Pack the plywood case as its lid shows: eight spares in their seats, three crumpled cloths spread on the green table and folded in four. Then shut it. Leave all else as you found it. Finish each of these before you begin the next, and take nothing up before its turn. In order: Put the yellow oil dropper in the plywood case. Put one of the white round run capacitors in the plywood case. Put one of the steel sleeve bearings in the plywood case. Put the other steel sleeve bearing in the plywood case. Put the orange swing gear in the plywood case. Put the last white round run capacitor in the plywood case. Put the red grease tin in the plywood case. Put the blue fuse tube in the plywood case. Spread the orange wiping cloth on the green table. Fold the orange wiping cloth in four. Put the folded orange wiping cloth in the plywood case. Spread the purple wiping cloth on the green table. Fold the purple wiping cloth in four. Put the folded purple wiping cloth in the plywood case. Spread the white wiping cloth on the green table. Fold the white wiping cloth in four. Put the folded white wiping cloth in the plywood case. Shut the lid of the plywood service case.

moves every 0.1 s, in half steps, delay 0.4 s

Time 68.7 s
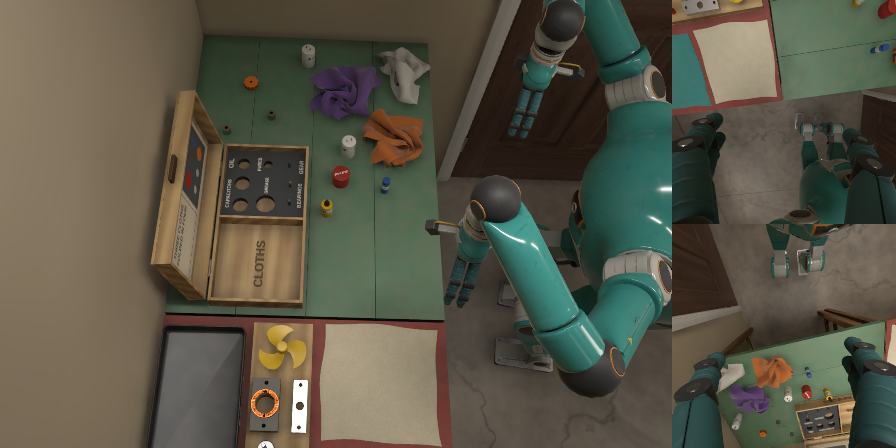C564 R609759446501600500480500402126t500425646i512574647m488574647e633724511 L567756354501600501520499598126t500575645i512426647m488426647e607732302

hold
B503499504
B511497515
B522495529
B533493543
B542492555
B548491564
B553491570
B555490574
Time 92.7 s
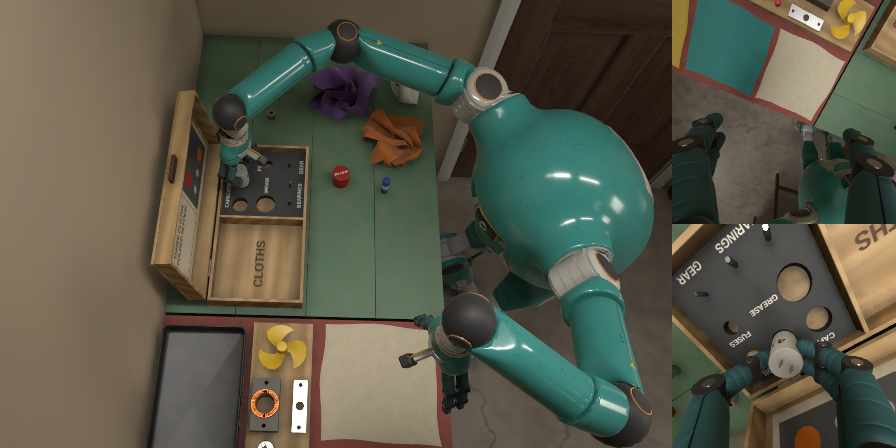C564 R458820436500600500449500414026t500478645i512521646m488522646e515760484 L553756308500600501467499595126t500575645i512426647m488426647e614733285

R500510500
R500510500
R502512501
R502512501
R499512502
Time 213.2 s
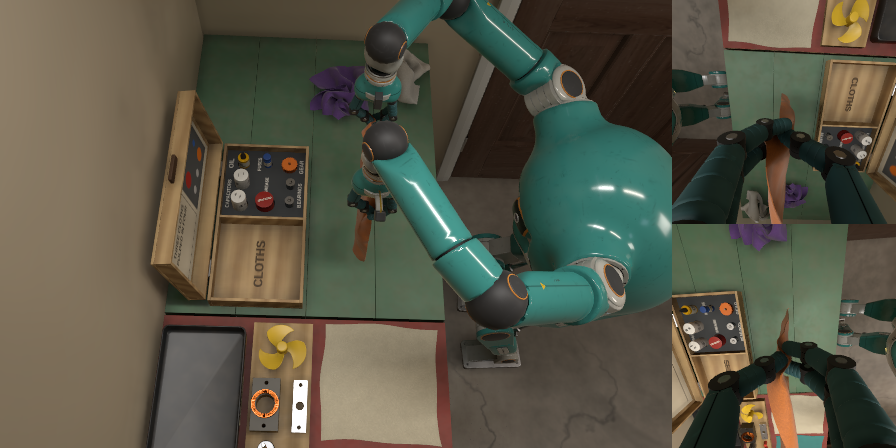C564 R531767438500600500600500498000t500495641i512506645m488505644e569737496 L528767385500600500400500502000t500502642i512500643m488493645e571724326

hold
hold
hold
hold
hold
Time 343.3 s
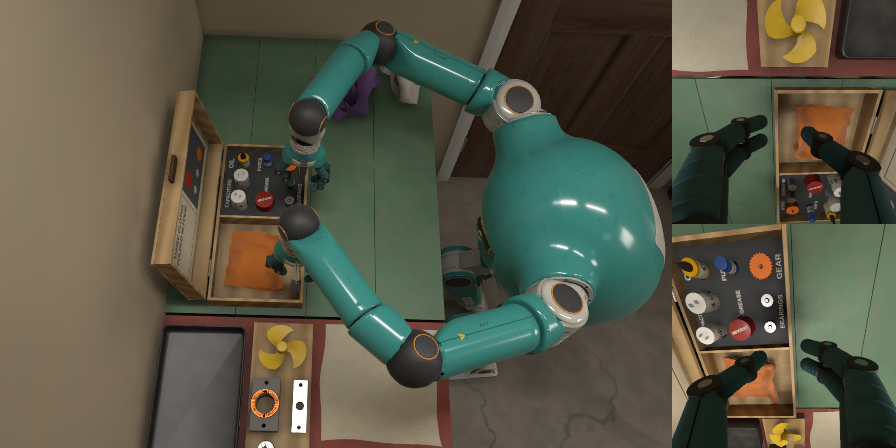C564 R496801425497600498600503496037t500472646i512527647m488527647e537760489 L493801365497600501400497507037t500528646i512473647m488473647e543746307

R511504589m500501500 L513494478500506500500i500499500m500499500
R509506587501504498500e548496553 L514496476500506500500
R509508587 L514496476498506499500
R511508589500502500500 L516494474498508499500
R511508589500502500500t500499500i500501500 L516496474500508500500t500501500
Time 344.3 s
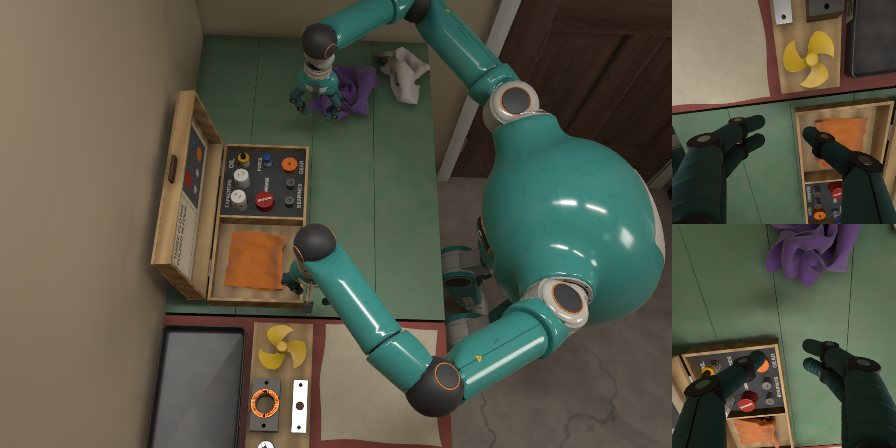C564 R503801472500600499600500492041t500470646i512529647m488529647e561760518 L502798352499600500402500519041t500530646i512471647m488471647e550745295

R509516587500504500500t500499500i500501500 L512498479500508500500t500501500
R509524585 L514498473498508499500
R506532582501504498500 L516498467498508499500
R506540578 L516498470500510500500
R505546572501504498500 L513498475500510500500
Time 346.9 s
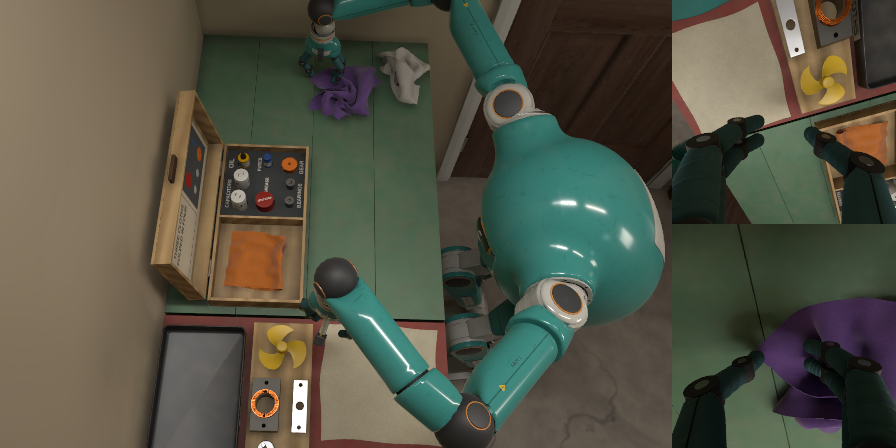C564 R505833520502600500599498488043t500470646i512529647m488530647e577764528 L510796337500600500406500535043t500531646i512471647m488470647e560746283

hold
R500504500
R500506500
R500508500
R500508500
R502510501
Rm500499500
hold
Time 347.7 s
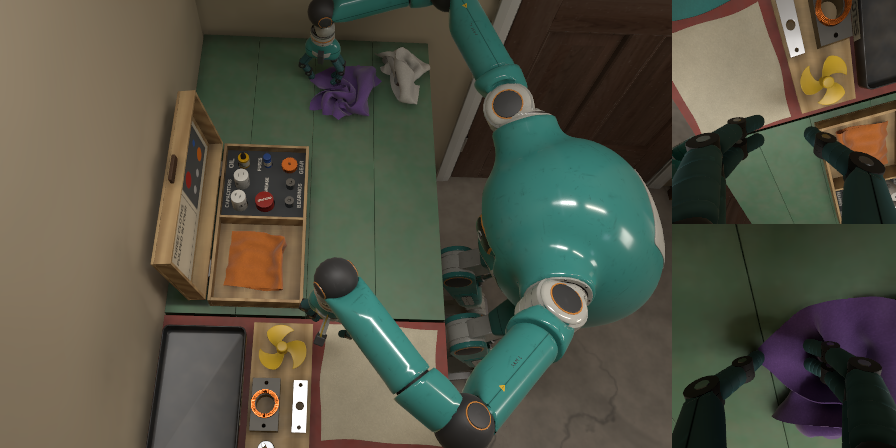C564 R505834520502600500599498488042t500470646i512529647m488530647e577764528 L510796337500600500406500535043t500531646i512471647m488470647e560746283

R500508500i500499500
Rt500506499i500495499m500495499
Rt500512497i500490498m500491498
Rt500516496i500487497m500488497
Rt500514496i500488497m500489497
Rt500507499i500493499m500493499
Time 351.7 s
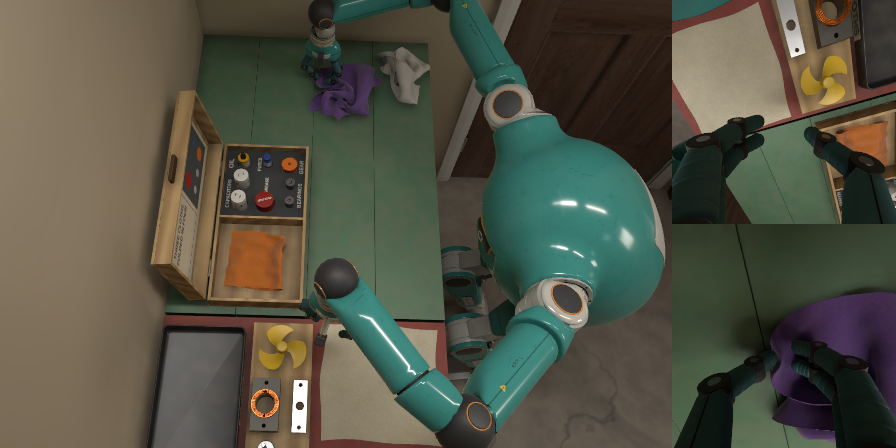C564 R505835520501600500599498488018t500482645i512518646m488517646e577764528 L510796337500600500406500535043t500531646i512471647m488470647e560746283

Rt500520490i500483493m500483493
R500504500t500512494i500489496m500489496
R500504500t500505499i500495499m500494499
R500506500t500502500i500498500m500497500
Rt500499502i500500501m500499501
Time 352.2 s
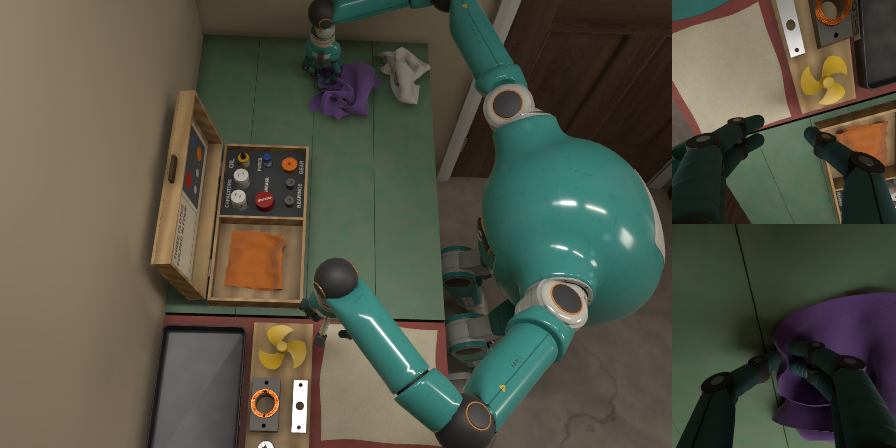C564 R505836520502600500599498488000t500494640i512508643m488508643e577764528 L510796337500600500406500535043t500531646i512471647m488470647e560746283

R500508500t500498502i500501501m500500501
Rt500497502i500502501m500501501
hold
Rt500498501i500501501m500500501
R500508500t500503499i500497499m500496499
Rt500510495i500492497m500491497
Rt500519489i500485493m500484493
Rt500522486i500482491m500482491
Rt500523486i500482491m500481491
Ri500482491
Rt500523485m500481490
Ri500481490m500480490
hold
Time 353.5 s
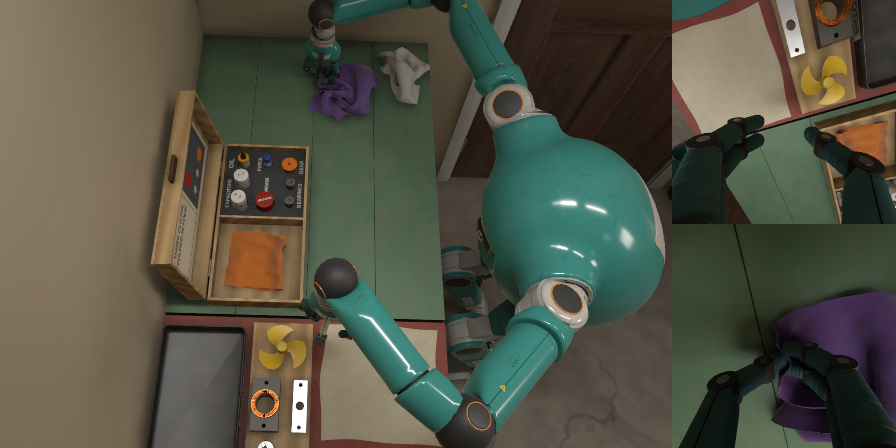C564 R505835520502600500599498488000t500495641i512506644m488506644e577764528 L510796337500600500406500535043t500531646i512471647m488470647e560746283

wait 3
R501484498500502500500
R503464495500504503500
R505440489500506503500
R508426486500508503500
R509422480500510503500
R512424472500512503500
R513426465499516504500
R513428460498520506500
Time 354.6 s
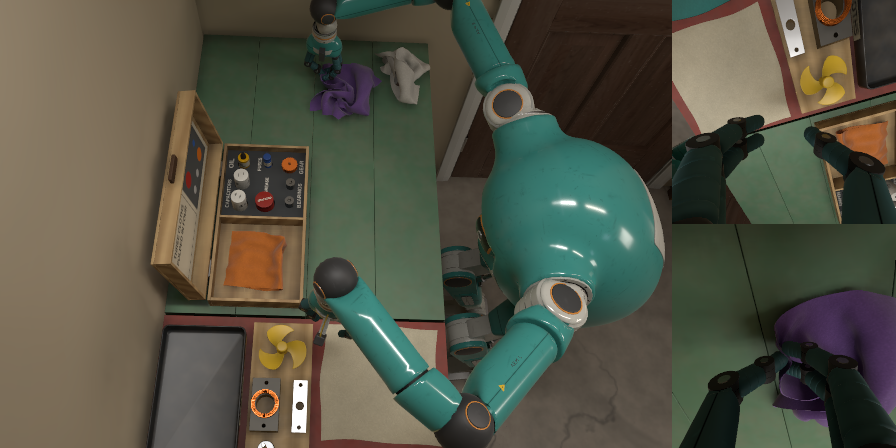C564 R506826519500600500599500484000t500495641i512506644m488505644e580761529 L510796337500600500406500535043t500531646i512471647m488470647e560746283

R514432459497520505500
R516432457497520505500
R517434455498520506500
R515434454498520506500
R515432454498520506500
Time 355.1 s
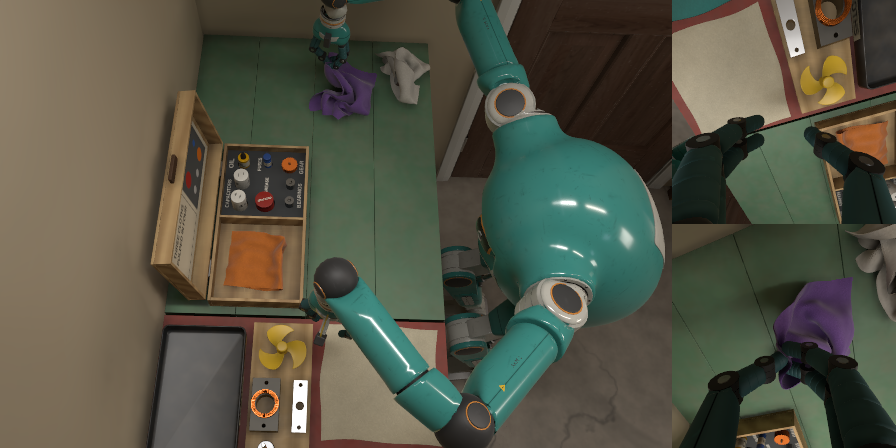C564 R510806510496600500595504471000t500495641i512506644m488505644e584757529 L510796337500600500406500535043t500531646i512471647m488470647e560746283

R515434454498520506500
R515436452498520506500
R513436450497520505500
R512438448495520507500e475488487
R512442445497522508500e474482484
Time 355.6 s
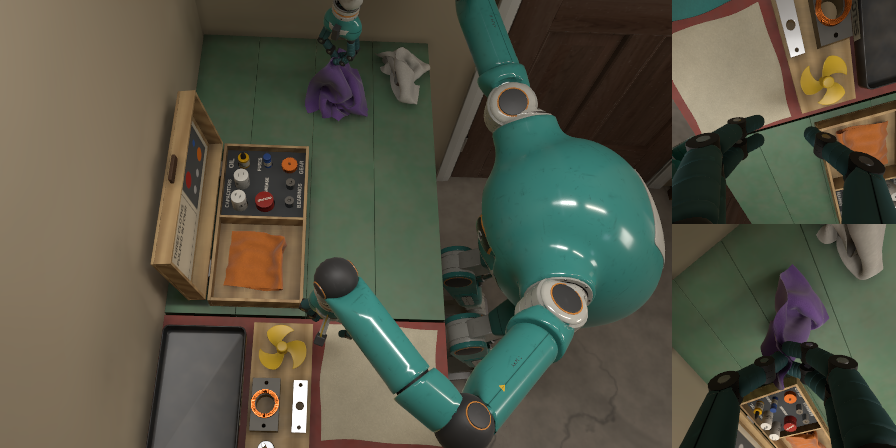C564 R514788499490600500588509453000t500496641i512506644m488505643e583755528 L510796337500600500406500535043t500531646i512471647m488470647e560746283

R511444439494522508500e467486481
R509446435494522508500e463486479
R508450437494522508500
R506450436493522510500
R507450434493522510500e467472470
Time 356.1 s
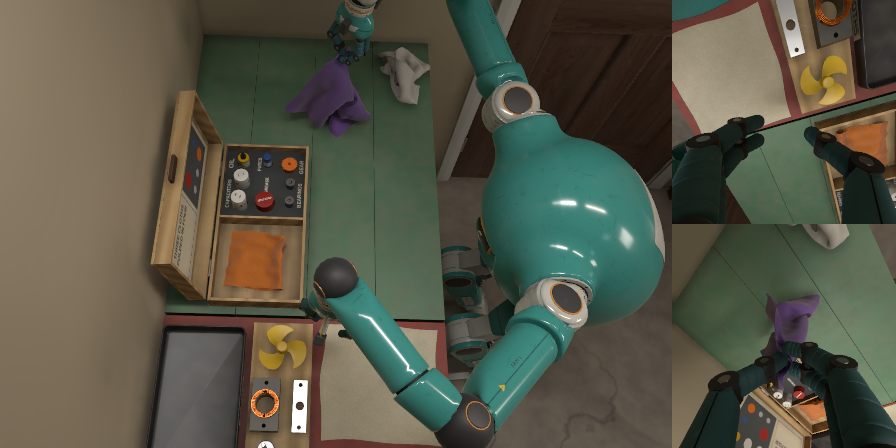C564 R518772485483599500576513437000t500496641i512506644m488505643e576752524 L510796337500600500406500535043t500531646i512471647m488470647e560746283

R507450434494522508500e471460465
R507450434494522508500e477456464
R507452434493522510500e478456462
R507456431493522510500e476460458
R505458430493522510500e476458454
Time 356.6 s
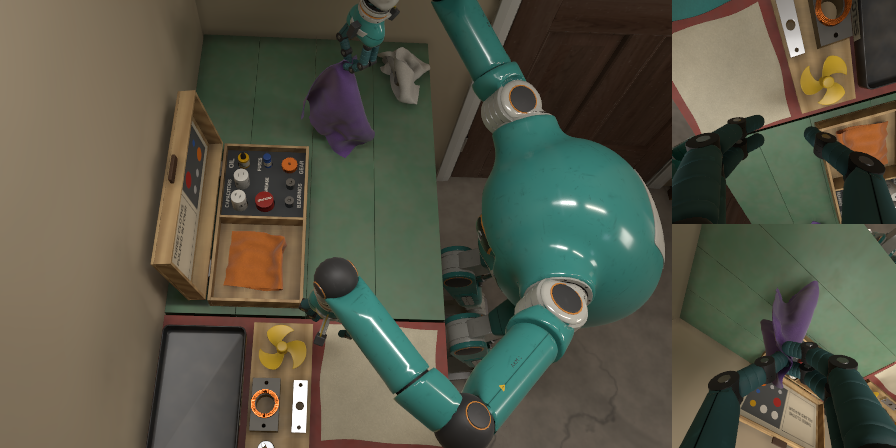C564 R520758467475597499561515422000t500496641i512506644m488505643e567745517 L510796337500600500406500535043t500531646i512471647m488470647e560746283

R503464426494522508500e475460448
R501470422493518507500e473462444
R498478420494516505500
R498484420494514505500
R496490419494512505500
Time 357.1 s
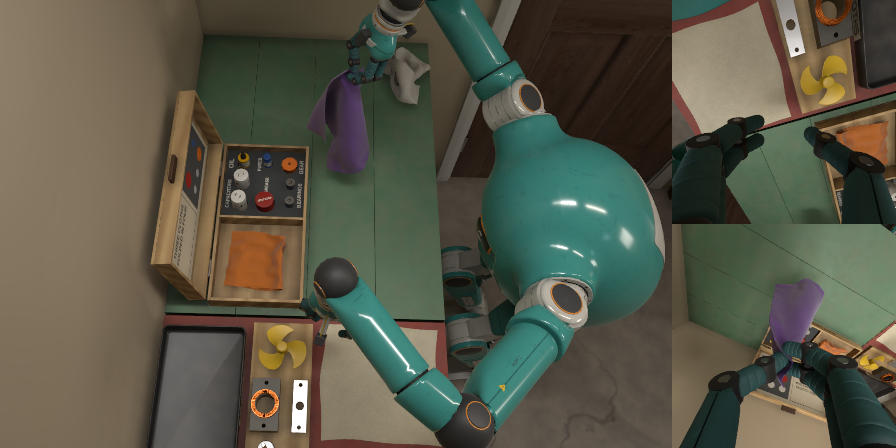C564 R521746449467594500542515411000t500496641i512506644m488505643e561733504 L510796337500600500406500535043t500531646i512471647m488470647e560746283

R493492419494512505500
R494494418494512505500e483474437
R494494418494512505500
R496494419494512505500
R496494422495512504500
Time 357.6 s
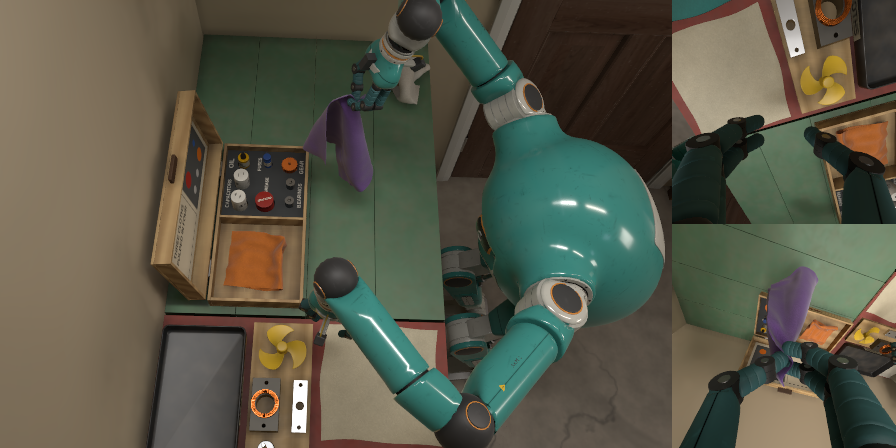C564 R521741428462593500528512405000t500496641i512506644m488505643e553726488 L510796337500600500406500535043t500531646i512471647m488470647e560746283

R496496436497510505500
R496496453497506505500
R497498476 L500500500
hold
hold
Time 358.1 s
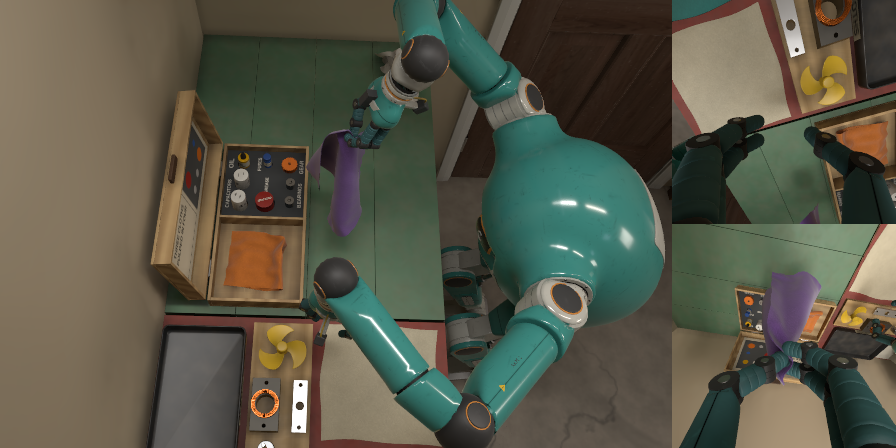C564 R519739406459591501517509402000t500496641i512506644m488505643e550720470 L510796337500600500406500535043t500531646i512471647m488470647e560746283

hold
hold
hold
B494498498
B481494494
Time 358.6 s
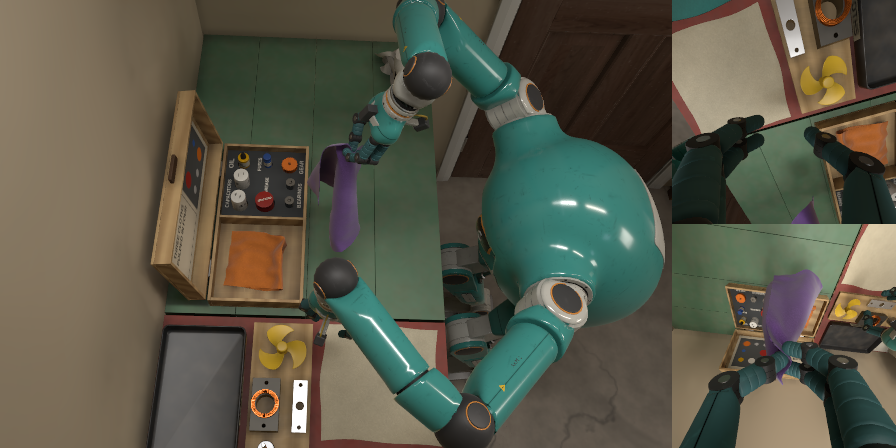C564 R519739402457590501515508401000t500496641i512506644m488505643e549720468 L510796337500600500406500535043t500531646i512471647m488470647e560746283

B466490490
B456487487
B455486486
B463489488
B478493493
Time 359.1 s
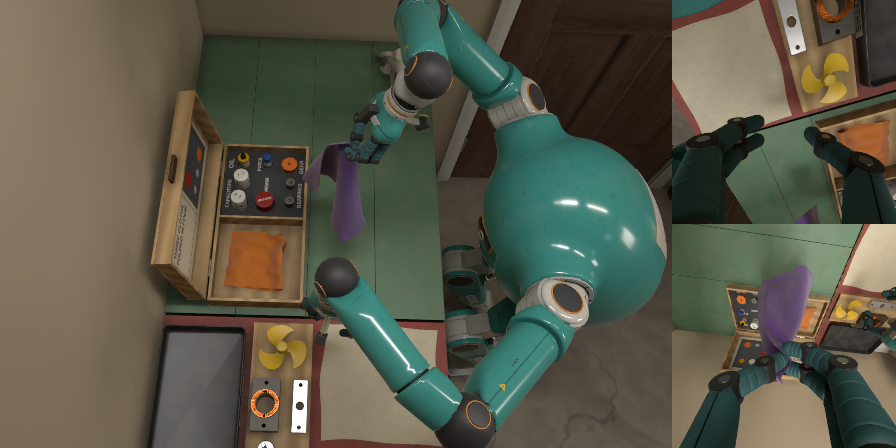C564 R523740405458591501514508401000t500496641i512506644m488504643e558720472 L513797340500600500407500536043t500531646i512471647m488470647e565746286

hold
hold
hold
hold
R504498501500502500500
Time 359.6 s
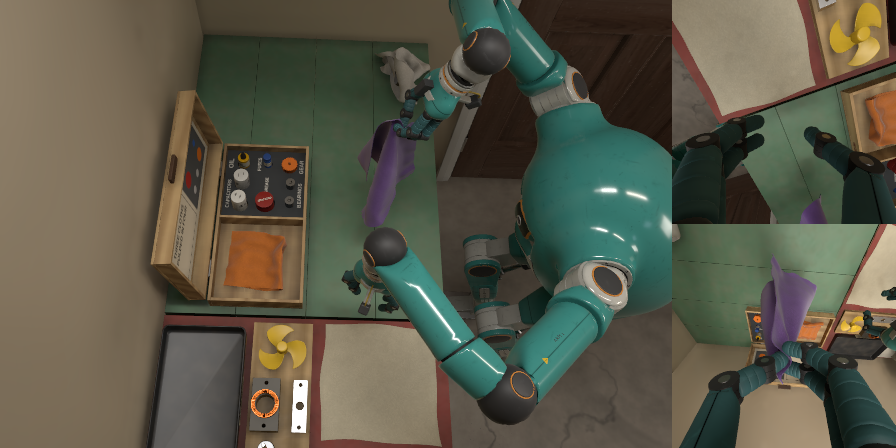C564 R544738416457590502510507401000t500496641i512506644m488505643e576720480 L531796351499600500408500540043t500531646i512471647m488470647e577746294

hold
hold
R500500500
hold
hold
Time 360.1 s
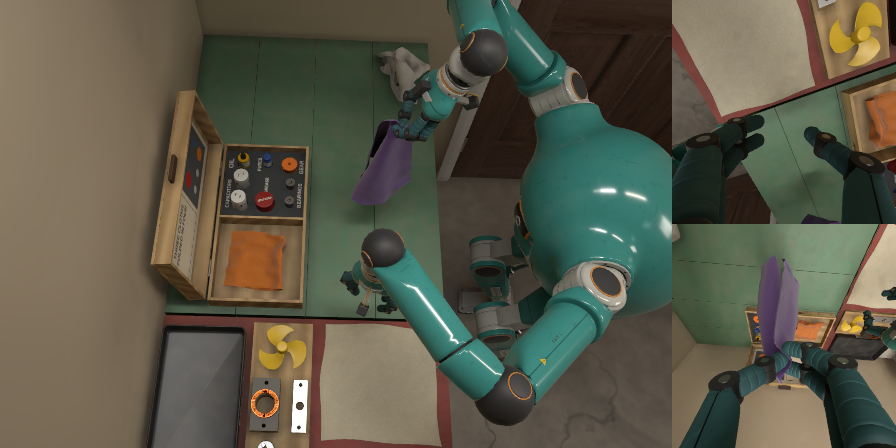C564 R542739415457590503509508401000t500496641i512506644m488505643e576720479 L530796351500600500408500540043t500531646i512471647m488470647e577746294

hold
hold
hold
hold
hold
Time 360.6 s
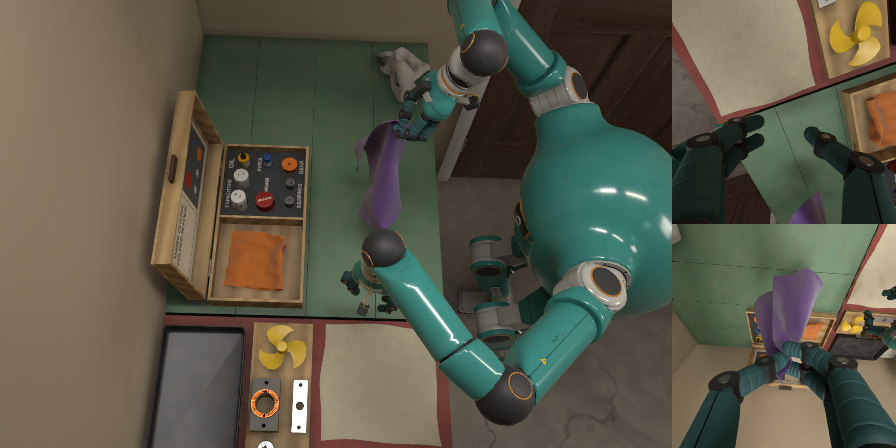C564 R542739415458591503509508401000t500496641i512506644m488505643e576720479 L530796351500600500408500540043t500531646i512471647m488470647e577746294

hold
hold
hold
hold
hold
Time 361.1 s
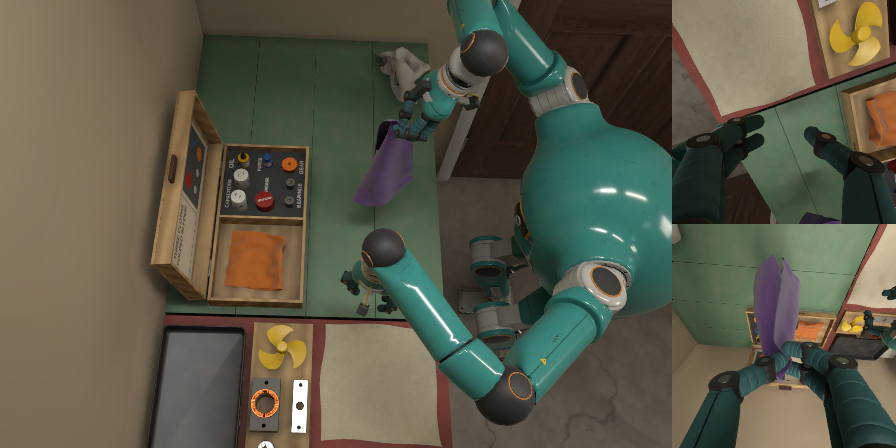C564 R542739415458590503509508401000t500496641i512506644m488505643e576720479 L530796351500600500408500540043t500531646i512471647m488470647e577746294

hold
hold
hold
hold
hold
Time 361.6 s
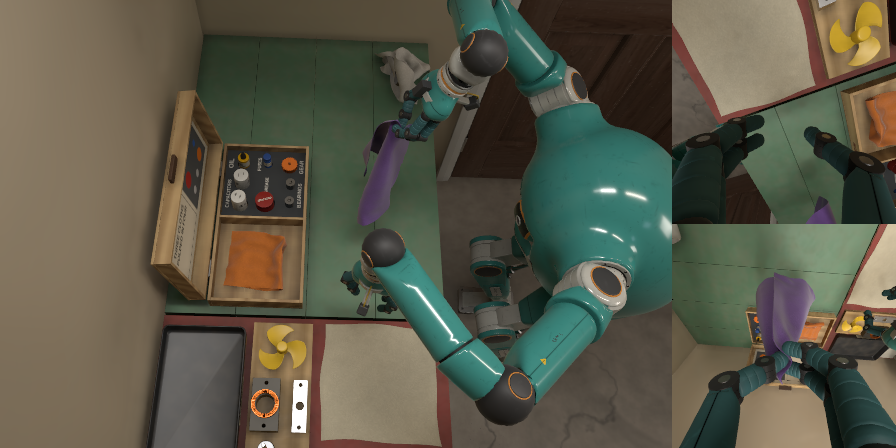C564 R542739415458590503509508401000t500496641i512506644m488505643e576720479 L530796351500600500408500540043t500531646i512471647m488470647e577746294

hold
hold
hold
hold
hold
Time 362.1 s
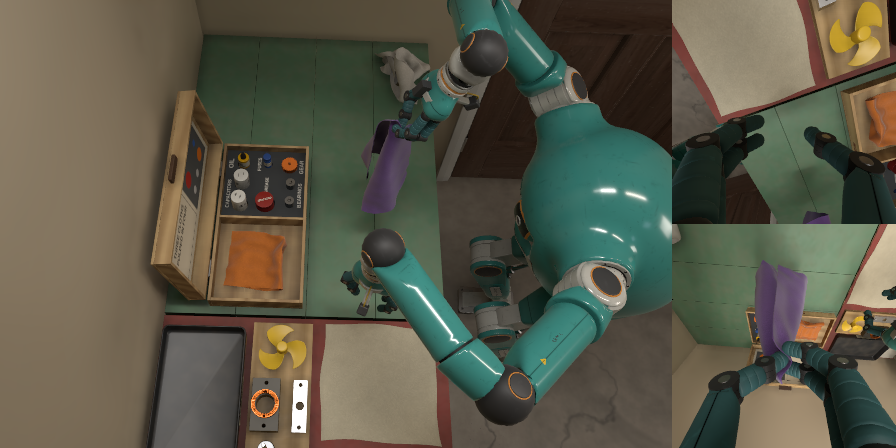C564 R542739415458590503509508401000t500496641i512506644m488505643e576720479 L530796351500600500408500540043t500531646i512471647m488470647e577746294

hold
hold
hold
hold
hold
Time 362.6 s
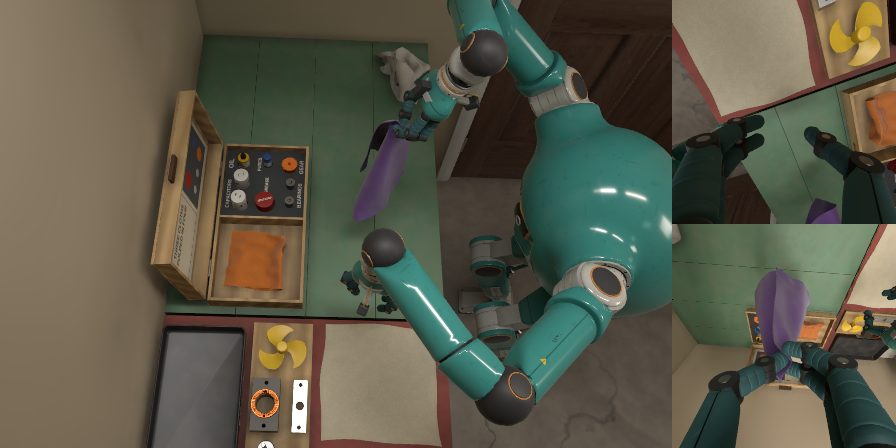C564 R542739415458590503509508401000t500496641i512506644m488505643e576720479 L530796351500600500408500540043t500531646i512471647m488470647e577746294

hold
hold
hold
hold
hold
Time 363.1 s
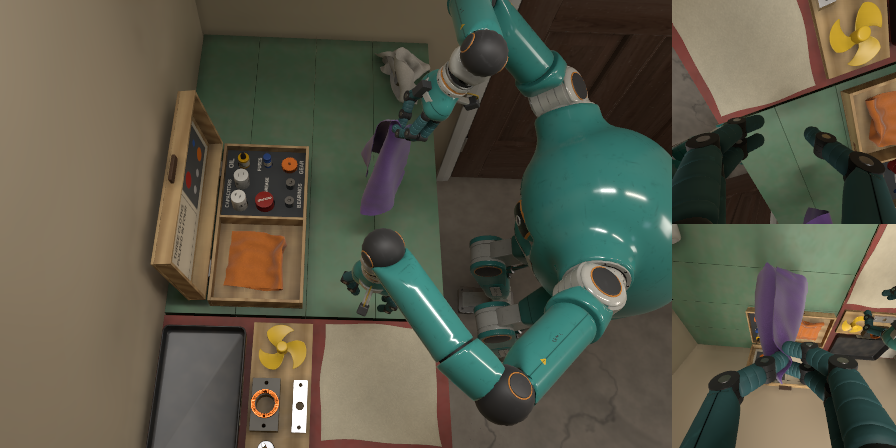C564 R542739415458590503509508401000t500496641i512506644m488505643e576720479 L530796351500600500408500540043t500531646i512471647m488470647e577746294

hold
hold
hold
hold
hold
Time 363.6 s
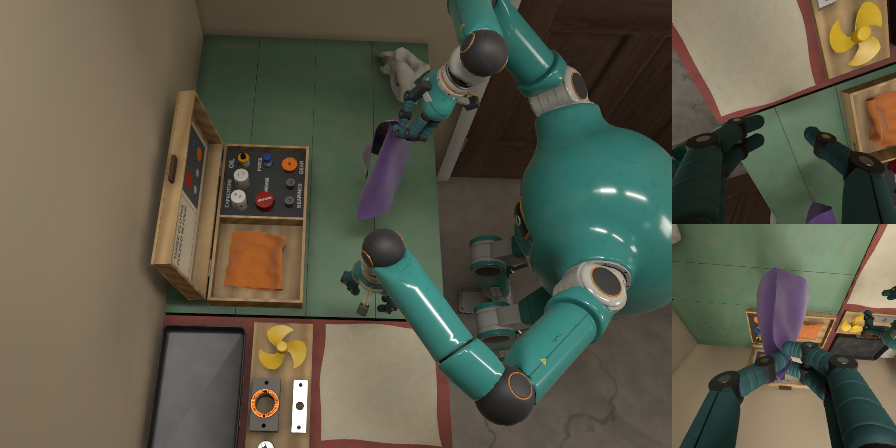C564 R542739415458590503509508401000t500496641i512506644m488505643e576720479 L530796351500600500408500540043t500531646i512471647m488470647e577746294

hold
hold
hold
hold
hold
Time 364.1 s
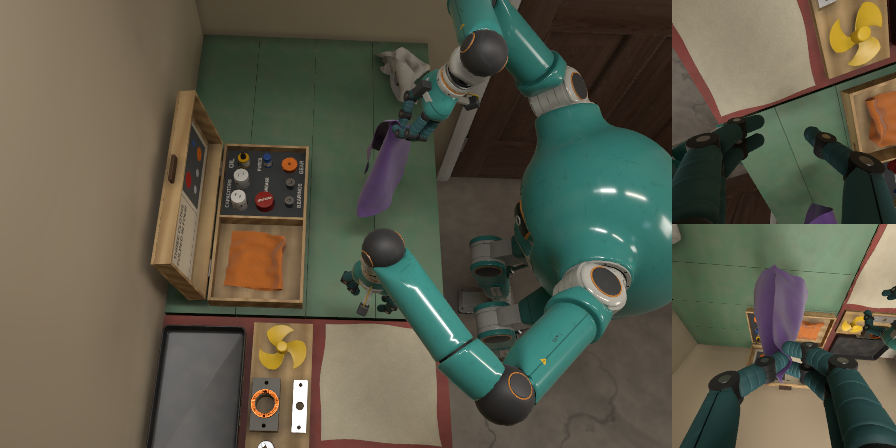C564 R542739415458590503509508401000t500496641i512506644m488505643e576720479 L530796351500600500408500540043t500531646i512471647m488470647e577746294

hold
hold
hold
hold
hold
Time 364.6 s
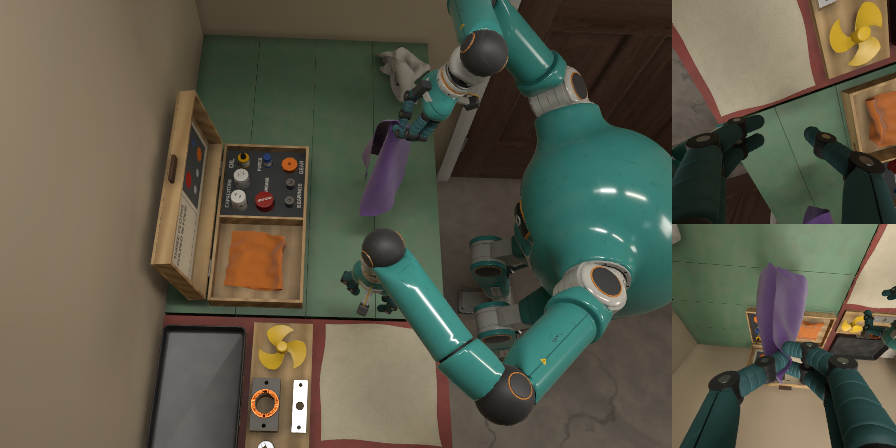C564 R542739415458590503509508401000t500496641i512506644m488505643e576720479 L530796351500600500408500540043t500531646i512471647m488470647e577746294

hold
hold
hold
hold
hold
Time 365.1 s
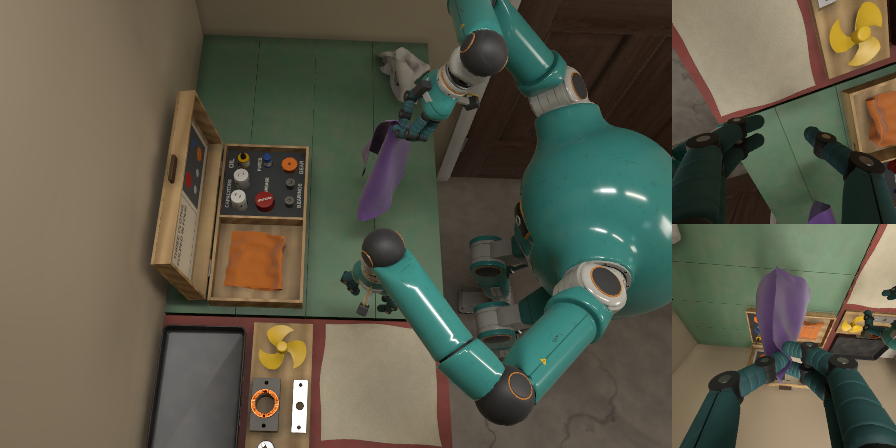C564 R542739415458590503509508401000t500496641i512506644m488505643e576720479 L530796351500600500408500540043t500531646i512471647m488470647e577746294

hold
hold
hold
hold
hold
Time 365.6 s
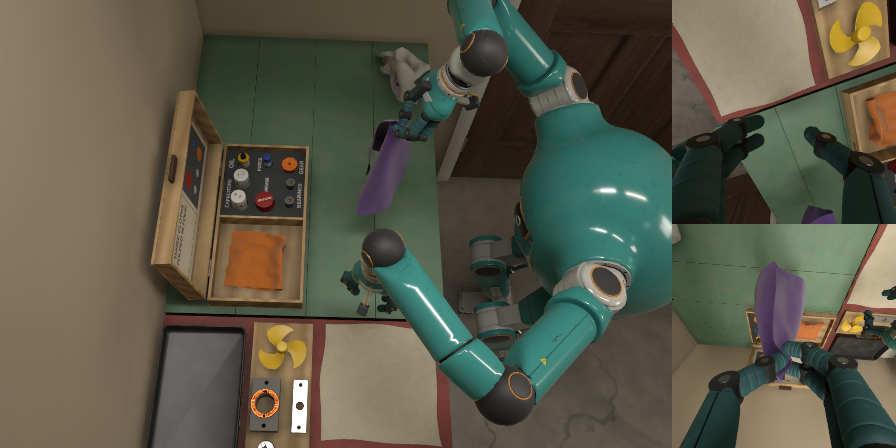C564 R542739415458590503509508401000t500496641i512506644m488505643e576720479 L530796351500600500408500540043t500531646i512471647m488470647e577746294

hold
hold
hold
hold
hold
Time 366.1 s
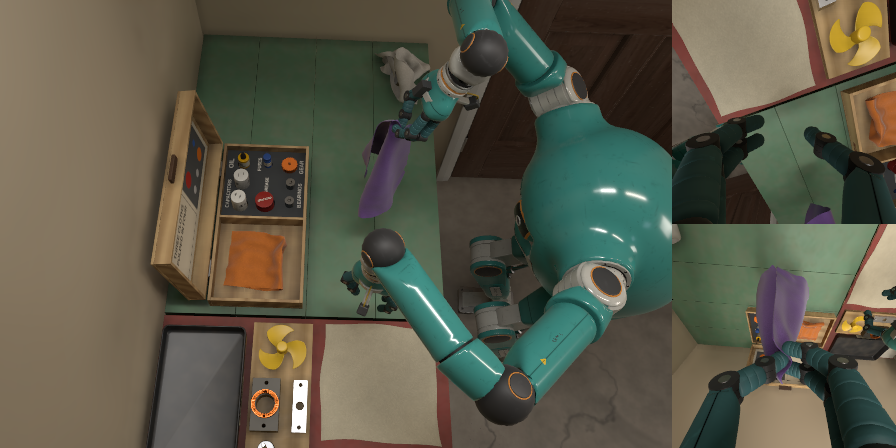C564 R542739415458590503509508401000t500496641i512506644m488505643e576720479 L530796351500600500408500540043t500531646i512471647m488470647e577746294

hold
hold
hold
hold
hold
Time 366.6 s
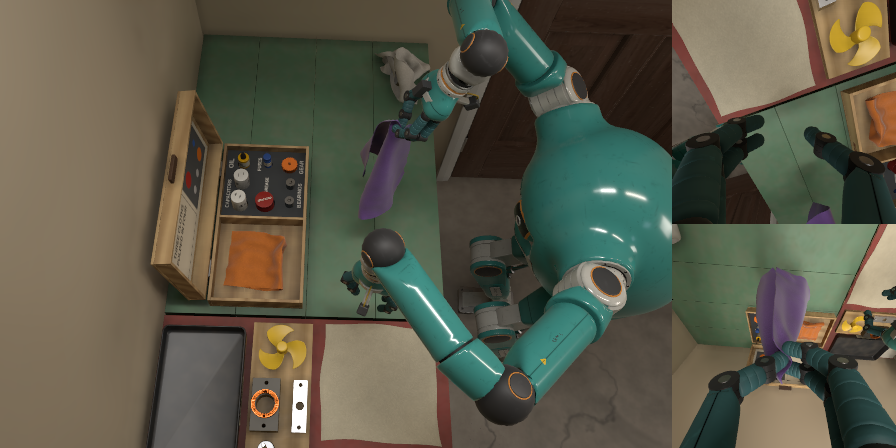C564 R542739415458590503509508401000t500496641i512506644m488505643e576720479 L530796351500600500408500540043t500531646i512471647m488470647e577746294

hold
hold
hold
hold
hold
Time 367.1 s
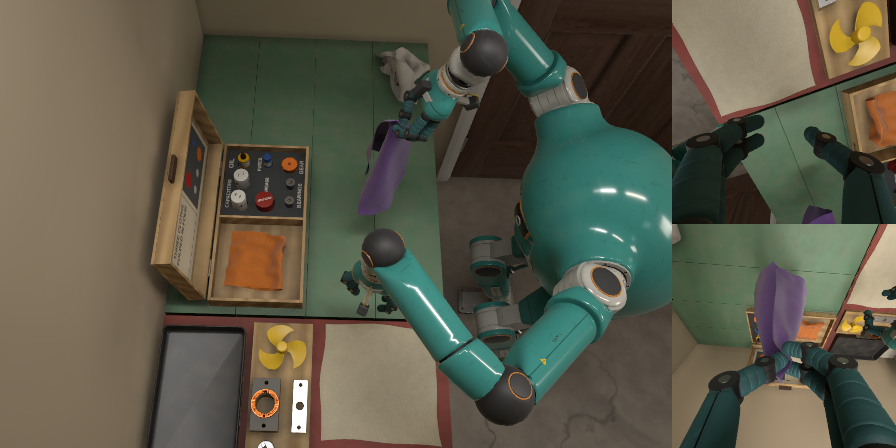C564 R542739415458590503509508401000t500496641i512506644m488505643e576720479 L530796351500600500408500540043t500531646i512471647m488470647e577746294

hold
hold
hold
hold
hold
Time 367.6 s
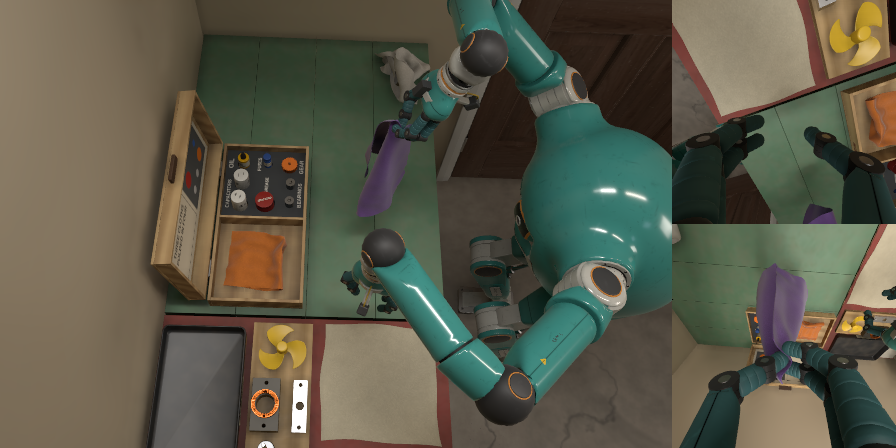C564 R542739415458590503509508401000t500496641i512506644m488505643e576720479 L530796351500600500408500540043t500531646i512471647m488470647e577746294

hold
hold
hold
hold
hold
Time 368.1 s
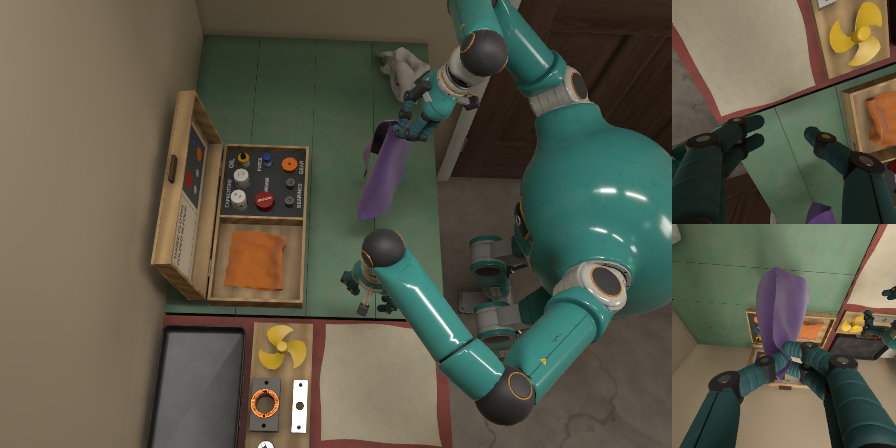C564 R542739415458590503509508401000t500496641i512506644m488505643e576720479 L530796351500600500408500540043t500531646i512471647m488470647e577746294

hold
hold
hold
hold
hold
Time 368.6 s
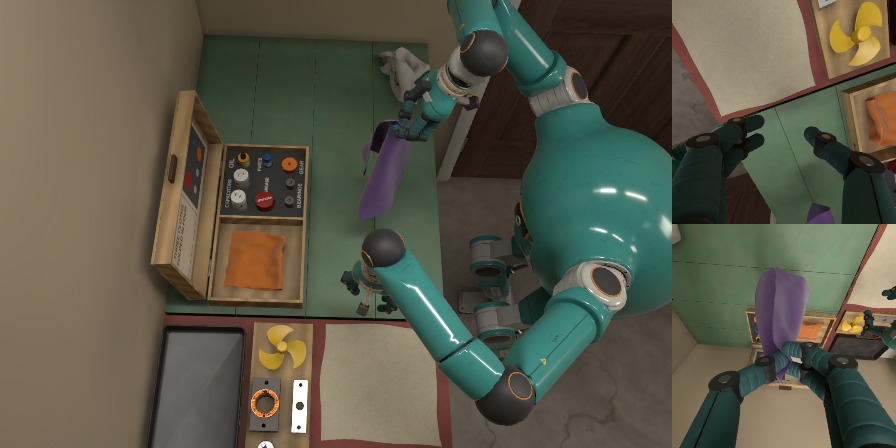C564 R542739415458590503509508401000t500496641i512506644m488505643e576720479 L530796351500600500408500540043t500531646i512471647m488470647e577746294

hold
hold
hold
hold
hold
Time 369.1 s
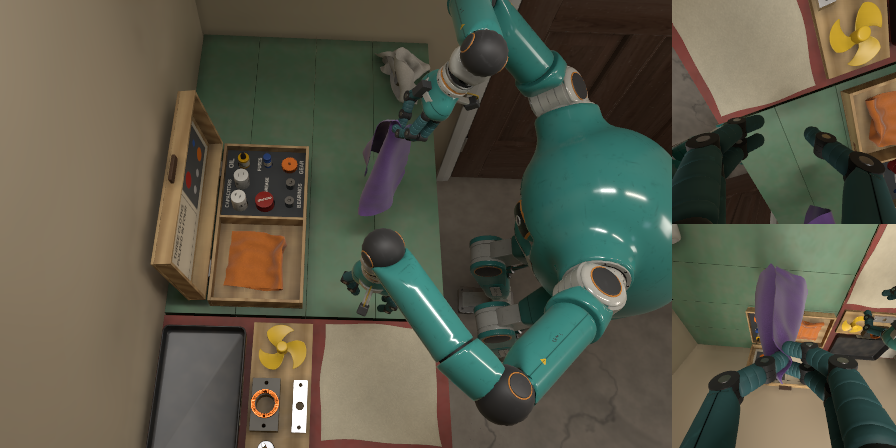C564 R542739415458590503509508401000t500496641i512506644m488505643e576720479 L530796351500600500408500540043t500531646i512471647m488470647e577746294

hold
hold
R500500497500502500500
R496502488496508499500
R494504474491516499500
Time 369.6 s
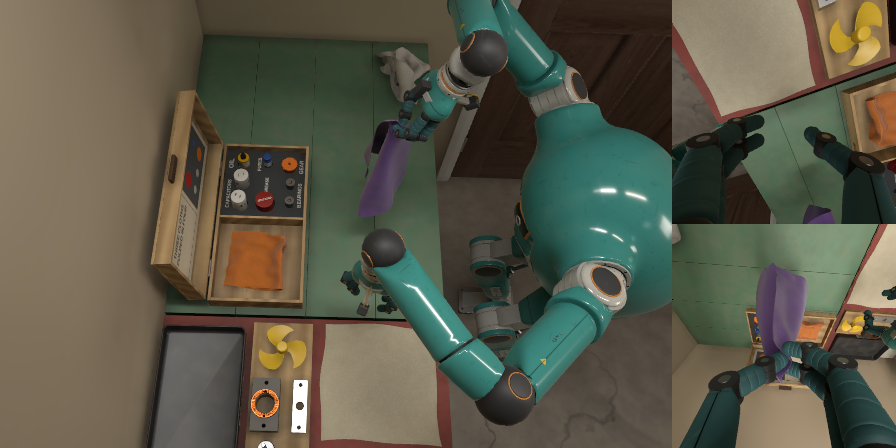C564 R542739415458590503509508401000t500496641i512506644m488505643e576720479 L530796351500600500408500540043t500531646i512471647m488470647e577746294

R490506459490524498500
R488506450487528498500
R487508449484530498500
R487508452482532497500
R490512459483532496500
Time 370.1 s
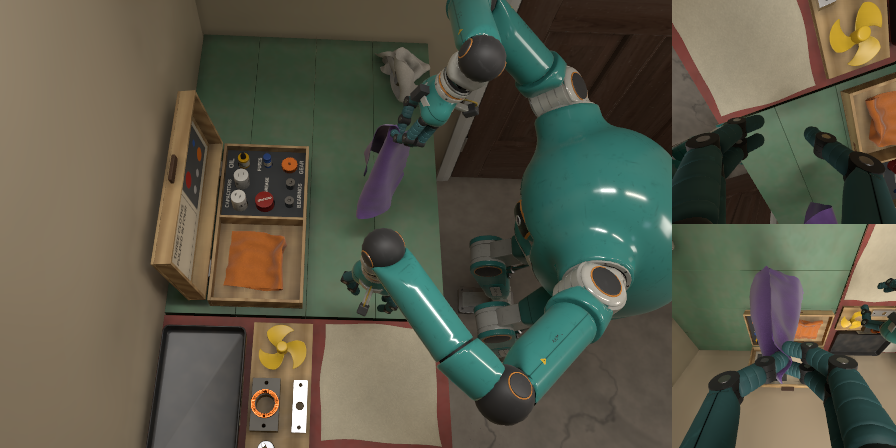C564 R541740410459591503498503400000t500496641i512506644m488504644e575720474 L530796351500600500408500540043t500531646i512471647m488470647e577746294

R490518466485530497500
R489532478490520493500e492508487
R491544489494510488500
R492550504496506488500
R494552515498504489500
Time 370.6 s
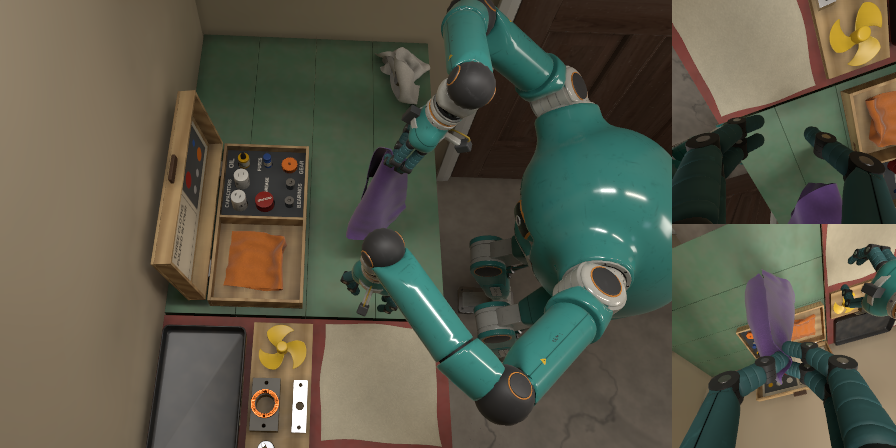C564 R538743398463593501470489405000t500496641i512506644m488504644e573720464 L530796351500600500408500540043t500531646i512471647m488470647e577746294

R497550522500502490500
R497548525500500490500
R496544529499500492500
R497544532497500493500
R499542536499502494500e496518541
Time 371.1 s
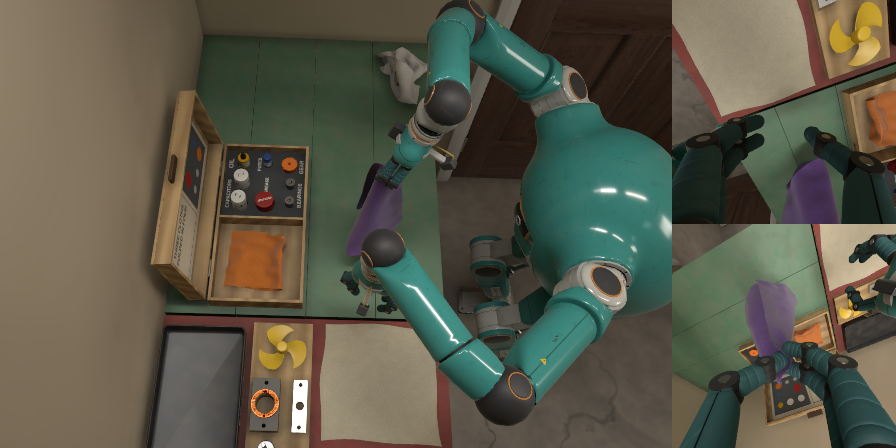C564 R536756399472596501463490408000t500496641i512506644m488504644e568726467 L530796351500600500408500540043t500531646i512471647m488470647e577746294

R499542536500500493500
R499540536500500493500
R499540536500500493500
R501540537501500496500
R500540539501500496500
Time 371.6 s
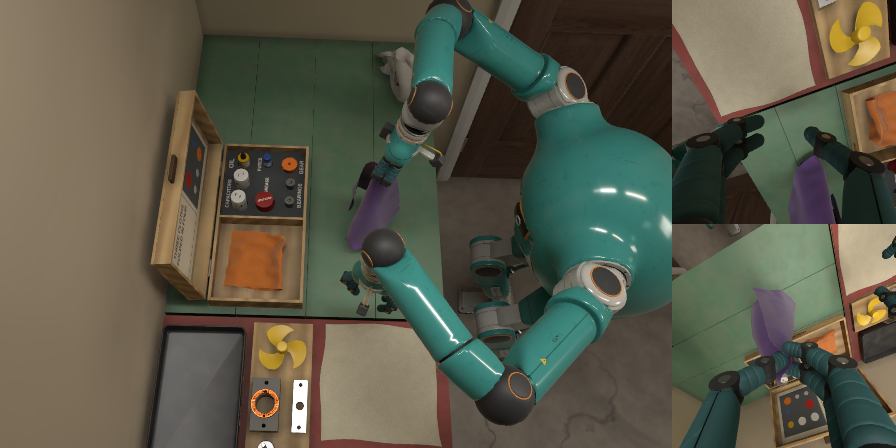C564 R536767408479598500462492408000t500496641i512506644m488504644e566732477 L530796351500600500408500540043t500531646i512471647m488470647e577746294

R500540539500500493500
R498540538500500493500
R498538538500500493500
R500538539500498493500e507516535
R501538540
